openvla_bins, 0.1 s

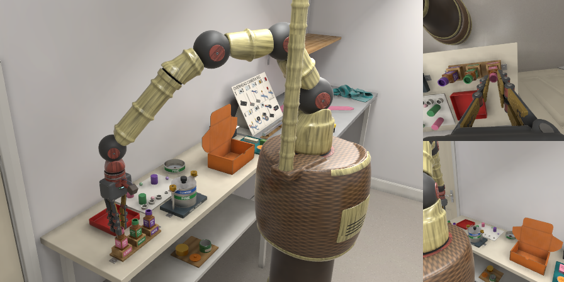R -300 275 1355, -1 92 40, -60 31 -74, 20. Base. Camera 913, 1 -92 -40

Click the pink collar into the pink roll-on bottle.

128 130 129 128 128 128 0 128 128 128
